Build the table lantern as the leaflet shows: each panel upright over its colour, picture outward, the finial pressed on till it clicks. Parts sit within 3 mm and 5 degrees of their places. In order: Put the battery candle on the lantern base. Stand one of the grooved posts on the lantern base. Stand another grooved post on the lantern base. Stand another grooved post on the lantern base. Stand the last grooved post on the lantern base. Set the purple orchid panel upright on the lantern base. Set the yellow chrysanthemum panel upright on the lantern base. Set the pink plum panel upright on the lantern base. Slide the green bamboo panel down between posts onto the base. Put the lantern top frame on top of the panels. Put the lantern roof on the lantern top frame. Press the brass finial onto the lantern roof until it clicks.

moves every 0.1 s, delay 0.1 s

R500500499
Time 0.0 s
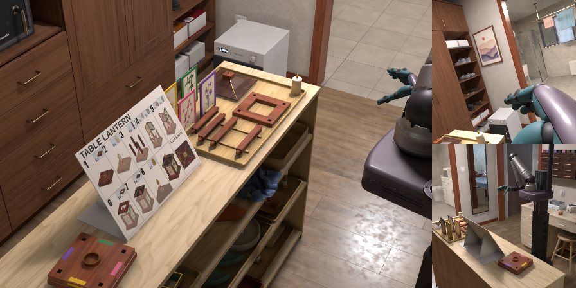C537 R627745656428542555539459582096t515488623i521606624m504606625r487607622l472604602e662656632

R500497499
R500491499e500492500
R500482500e500483500
R500474500e500474500
R500467500e497466496
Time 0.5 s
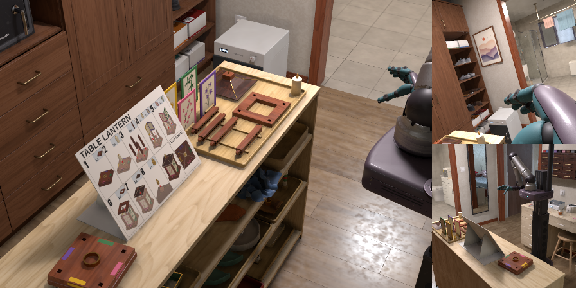C537 R627742656428542556539459582096t515488623i521606624m504606625r487607622l472604602e662651631

R500466499e497465495
R499467499e497466496
R499470499e499470498
R500472499e500472500
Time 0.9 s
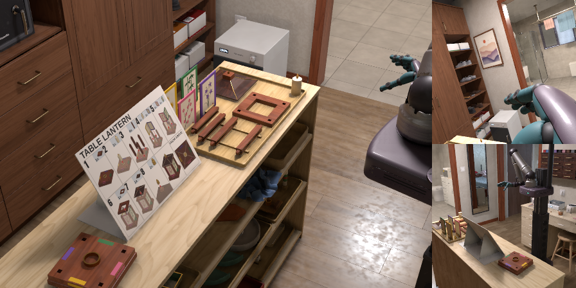C537 R627733656428542555539459582096t515488623i521606624m504606625r487607622l472604602e661642630

R500473499e501473501
R500474499e502476503
R500479499e505482507
hold
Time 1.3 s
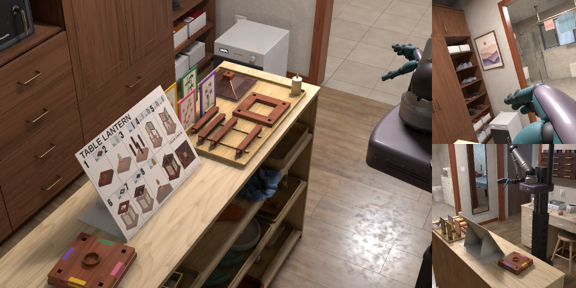C537 R627723656428542555539459582096t515488623i521606624m504606625r487607622l472604602e661631631

hold
hold
hold
hold
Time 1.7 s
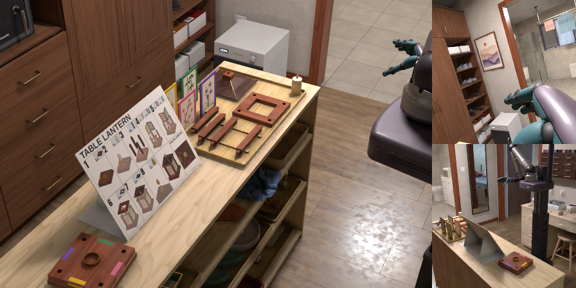C537 R627721656428542555539459582096t515488623i521606624m504606625r487607622l472604602e662631632

Rr500499500
Ri501500500m501500500r500480501l501492504
Ri502500500m502500500r501448487l503463506
Ri502500500r502438457l507439486
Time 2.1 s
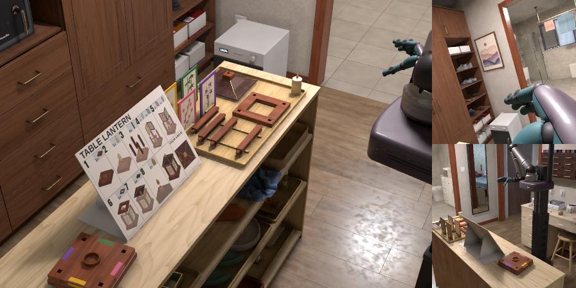C537 R627721656428542555539459582096t515488623i522605624m505606625r487593623l472599605e662631632

Rr502459447l506447460
Rr502487462l504474456
Rr501499488l500497474
Rr500500498l500500492
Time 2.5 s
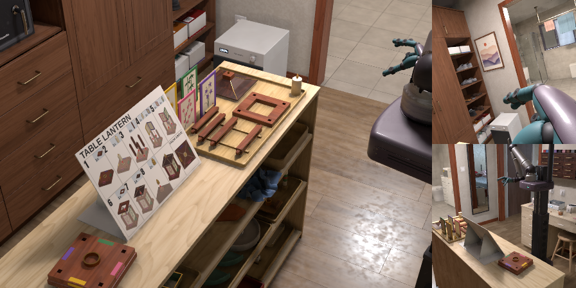C537 R627721656428542555539459582096t515488623i523606624m506606625r490540570l479538567e662631632

R500499501t500505501i500493501m500494500r500500497l501501495
R501499505500498497500t500512501i500485501m500488500
R503498510500497494500t500513501i501486501m500488500
R505497515499496490500t500513500i501489500m500488500l500500499
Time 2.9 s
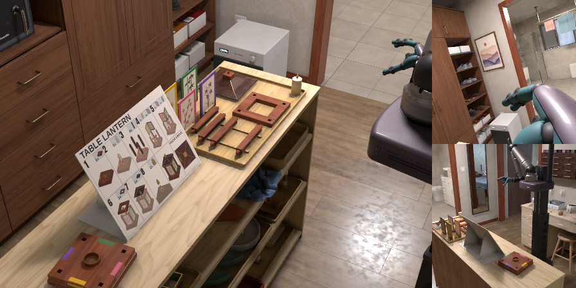C537 R627720657428542555539459582090t515493624i523597626m506600625r490540567l479539560e661630631

R506497517499495488500t500512500i500496500m500488500
R507498518499495488500t500506500i500496500m500495500
R506498517499495489500t500505500i500496500m501495500
R505499512t500507500i500496500r500500499l500500499
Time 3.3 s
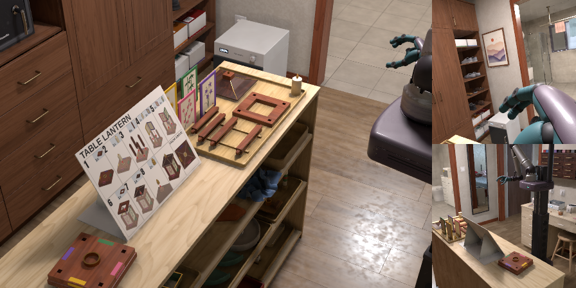C537 R629720663431552550528455585063t515508624i524586626m506586625r490540566l479539560e654622626

Rt500502500l500499500
R501499501500500498500t500508500i500496500m500495500l500500499
R500499500t500498500i500499500m500499500l500500501
Rt500497500i500501500r500500501
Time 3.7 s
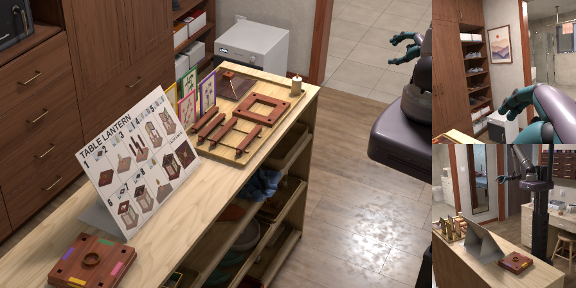C537 R630720665432555549524454586055t515513624i524583626m507583625r490540566l479539559e653620625

Rm500502500
Ri500501500 B504502501
B514506505
B529512511
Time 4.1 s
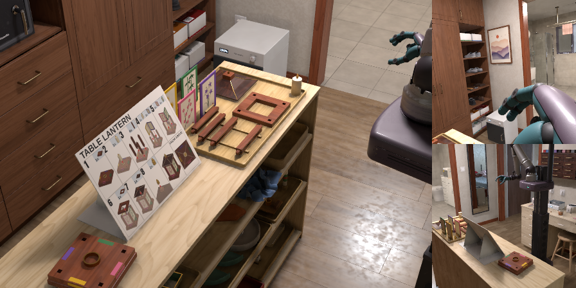C537 R630720665433555549524454585058t515511624i524583626m507583625r490540566l479539560e650620625

B542518516
B549522518
B549522518
B544519516
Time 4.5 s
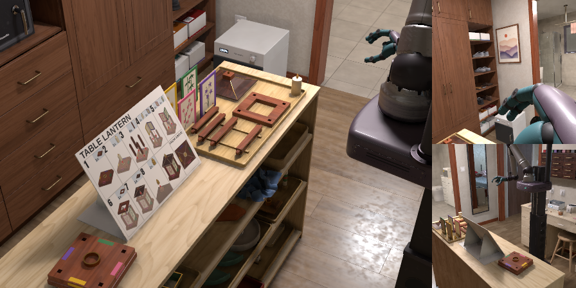C537 R605720670430556545520454587058t515510624i524583626m507583625r490540566l479539560e626620631

B533514513
B518508508
B509504504
B514505505
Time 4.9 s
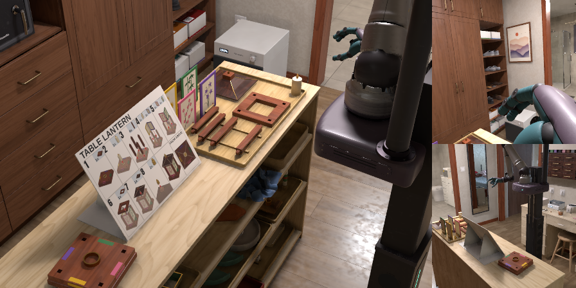C537 R588720672429556543517454587058t515510624i524583626m507583625r490540566l479539560e614620633

B528510510
B542515515
B551518518
B552518518
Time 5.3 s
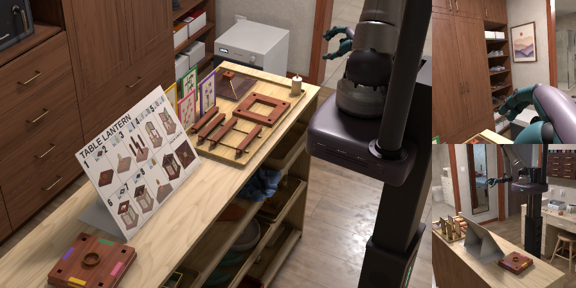C537 R573720674427555541514454588058t515510624i524583626m507583625r490540566l479539560e595620637

B545516516
B533512512
B517506507
hold
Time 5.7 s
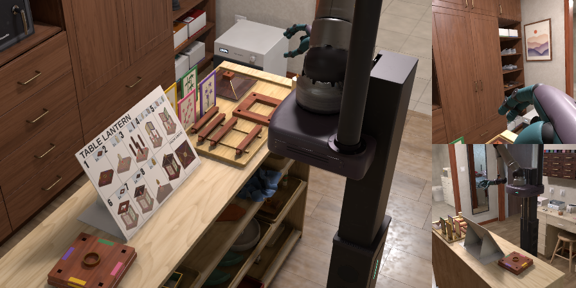C537 R549720677426556538510454588058t515510624i524583626m507583625r490540566l479539560e578620640

hold
hold
hold
hold
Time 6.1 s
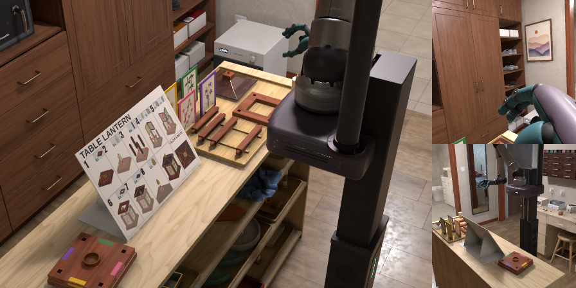C537 R551720677426555538511454588058t515510624i524583626m507583625r490540566l479539560e578620640

hold
hold
hold
R503507509500500498500
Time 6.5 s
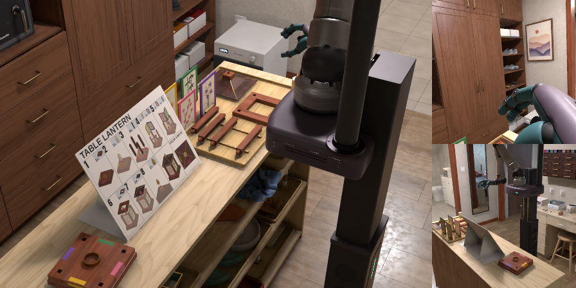C537 R550720677426556538510454588058t515510624i524583626m507583625r490540566l479539560e578620640

R505516520501499496500
R507524532501496491500
R508528538502494485500
R508528539502492480500
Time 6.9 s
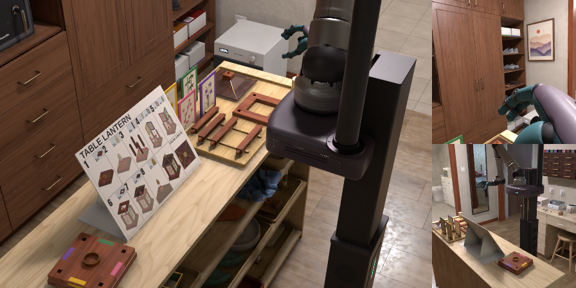C537 R551724682428558537507453588058t515510624i524583626m507583625r490540566l479539560e578623644

R507526537503491478500
R507525535504491476500
R507525534504491476500
R506525534504491476500
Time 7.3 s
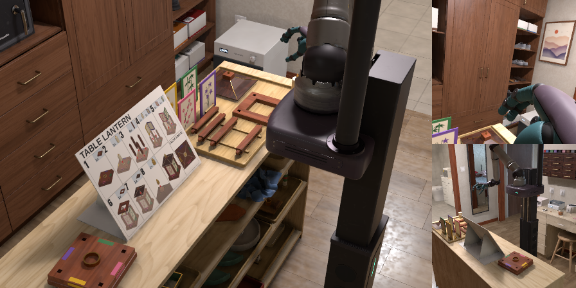C537 R554735696441574532485451586058t515510624i524583626m507583625r490540566l479539560e573627649

R506525534505492476500
R506525535505492476500
R506526535506492476500
R506527535505492475500
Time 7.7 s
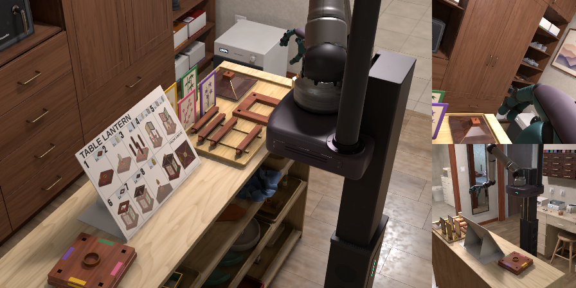C537 R556744707459586531464453581058t515510624i524583626m507583625r490540566l479539560e567632653

R506528535506493475500
R506528536506493475500
R506528536506493475500
R506529537506494476500
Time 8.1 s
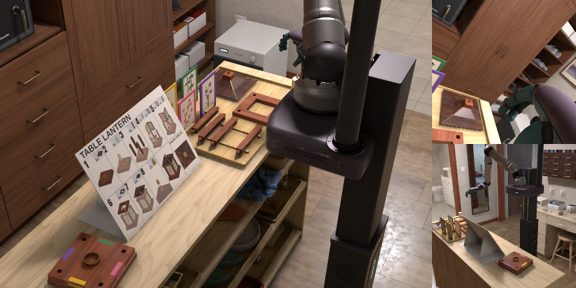C537 R559754719481592535445461574058t515510624i524583626m507583625r490540566l479539560e560638658

R506529537506494475500
R507530538506495475500
R506531538506495475500
R507532539506496475500
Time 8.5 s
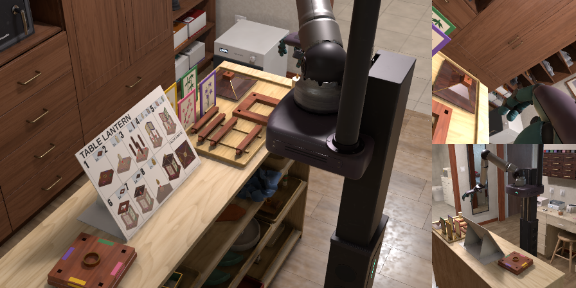C537 R562763731501592539432472568058t515510624i524583626m507583625r490540566l479539560e555645661

R507534539506496475500
R508536542505497475500
R509539543505497476500
R510539543504499481500
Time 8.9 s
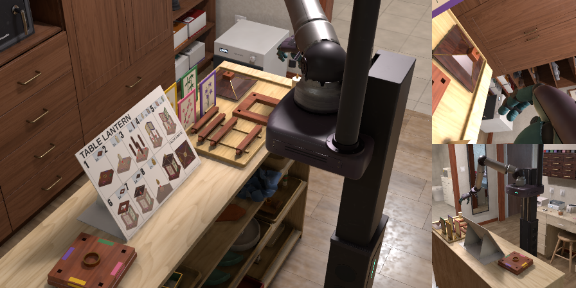C537 R565775746527585546423491563058t515510624i524583626m507583625r490540566l479539560e545662667

R510539539503499488500
R510535530502500494500
R510530520
R507519510
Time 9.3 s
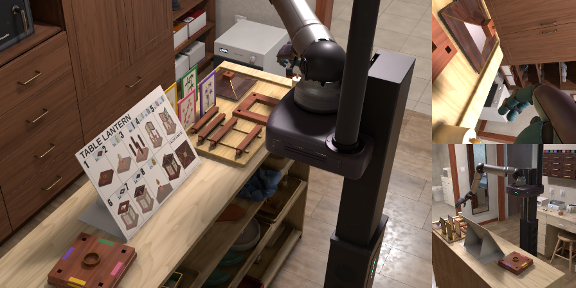C537 R569788759538579548421500562058t515510624i524583626m507583625r490540566l479539560e546678670

hold
hold
R501500499
hold
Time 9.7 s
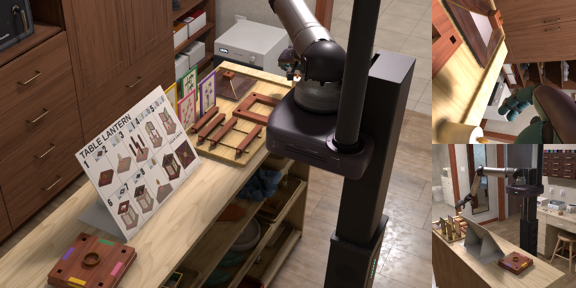C537 R570791761538579549421500562058t515510624i524583626m507583625r490540566l479539560e547681671

hold
R504510501
R506522504
R509533508
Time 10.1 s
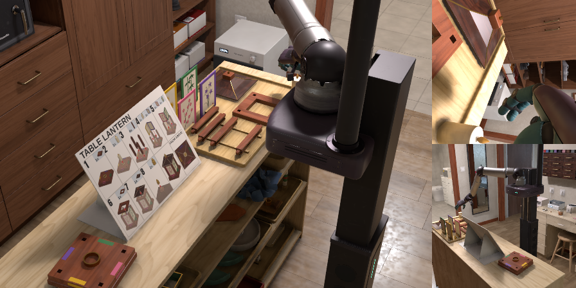C537 R570793761538579549422500562058t515510624i524583626m507583625r490540566l479539560e548684671

R510536510
R510533510500500500500
R508526507
R505516504
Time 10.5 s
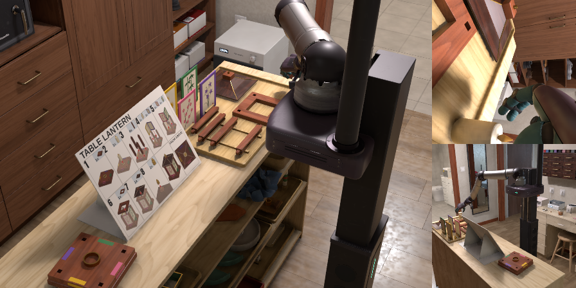C537 R573804765538579548422500562058t515510624i524583626m507583625r490540566l479539560e554696671

hold
R501502500
hold
hold
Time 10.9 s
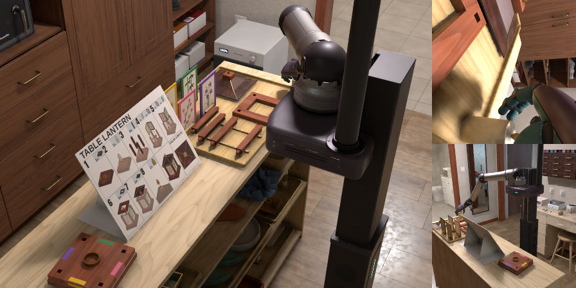C537 R574807766538579548422500562058t515510624i524583626m507583625r490540566l479539560e556699671

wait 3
R501498498
hold
hold
R500498498
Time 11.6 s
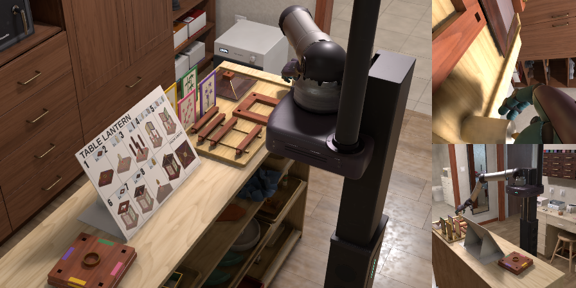C537 R574807766538579548422500562058t515510624i524583626m507583625r490540566l479539560e556699671

hold
hold
hold
Rt500505500i500495500m500495500
hold
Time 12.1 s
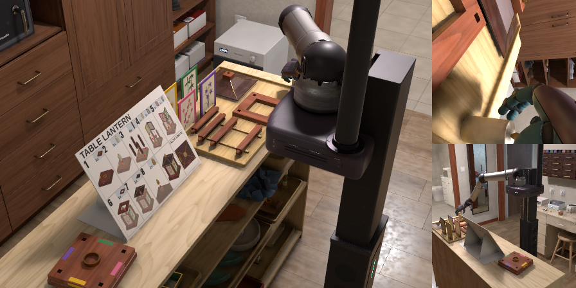C537 R574807766538579548422500562056t515511624i524582626m507582625r490540566l479539560e555699671

Rt500505500i500495500m500495500
Rt500504500i500495500m500495500
Rt500504500i500494500m500495500
Rt500504500i500494500m500495500
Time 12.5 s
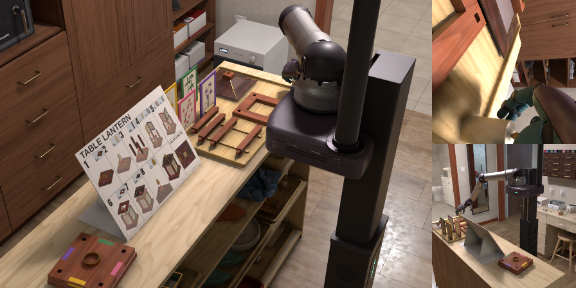C537 R574807765538579548422500562043t515517624i524575626m507575625r490540566l479539560e555699671

Rt500504500i500494500m500495500
Rt500504500i500494500m500495500
Rt500504500i500494500m500495500
Rt499500500i500499500m500495500
